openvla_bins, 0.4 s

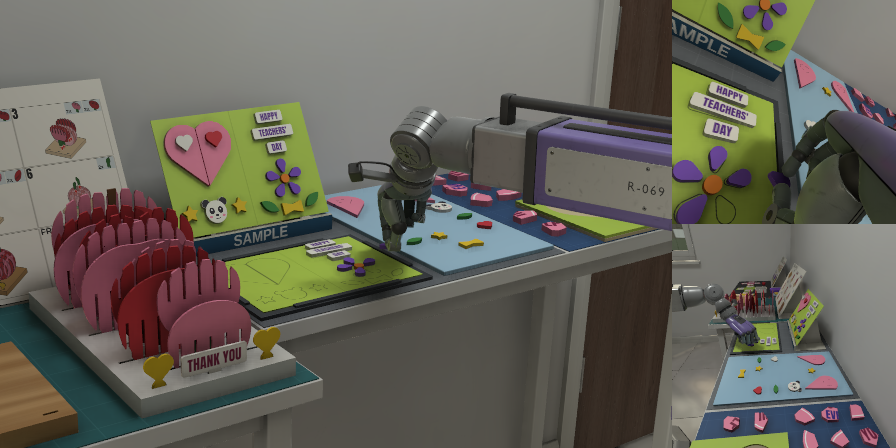R 82 36 1678, -3 94 33, -11 -33 94, 0, tips 18 36 104, 19 59 104, 7 33 76, -8 30 69, -17 31 62. Base. Camera 601, 2 -95 -33

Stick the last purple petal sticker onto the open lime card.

115 144 106 127 192 150 0 128 128 128 128 128 128 128 128 128 128 128 128 128 128 128 128 128 128
